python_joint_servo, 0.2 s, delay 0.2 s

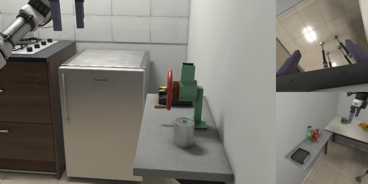R joints -70 115 45 109 46 113 -48, 551 17 322, 4 -7 -100, -22 -97 6, 110. Torso joints 597. Base. Camera 811 -800 421, -8 94 -33, 100 9 1
arm.servo_j([-1.226, 2.012, 0.779, 1.900, 0.809, 1.978, -0.836])
arm.gripper.move(0.110)
torso.move(0.597)
base.move(0.000, 0.000, 0.000)

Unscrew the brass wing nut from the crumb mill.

arm.servo_j([-1.241, 2.011, 0.835, 1.922, 0.783, 1.841, -0.687])
